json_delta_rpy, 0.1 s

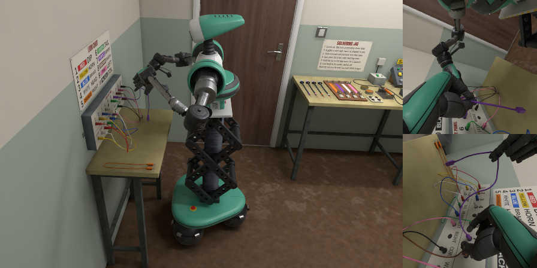R 439 -28 1047, 65 -1 -76, 10 99 7, 10, tips 15 29 124, 15 65 125, 6 44 74, -10 40 66, -22 39 60. L 345 156 1106, 42 -26 -87, 26 95 -16, 0, tips 10 -48 122, 20 -46 124, 7 -45 63, -10 -43 56, -22 -42 51. Base. Camera 35 1625 1768, 1 -85 -52, -100 -3 4

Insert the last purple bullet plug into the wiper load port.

{"right": {"position": {"x": -8.4, "y": 0.4, "z": -1.2}, "rotation": {"roll": 0.5, "pitch": 3.4, "yaw": -2.9}}, "left": {"position": {"x": -0.3, "y": 0.1, "z": -0.6}, "rotation": {"roll": -1.6, "pitch": 1.6, "yaw": 1.6}}}
